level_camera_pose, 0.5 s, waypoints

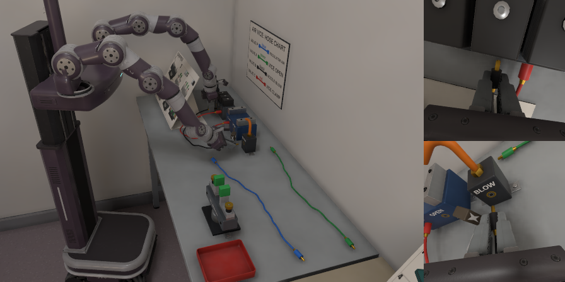R 99 848 1345, 68 58 45, 27 37 -89, 13. L 8 849 1701, 4 98 20, 30 17 -94, 14. Base. Camera 897, 1 53 85, 100 -2 0
R525712586568558545527537411013 L502712675504598520530517406014 B500500500

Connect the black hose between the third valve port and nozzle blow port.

R531712588567558545527537411000 L504712676504598519529517406000
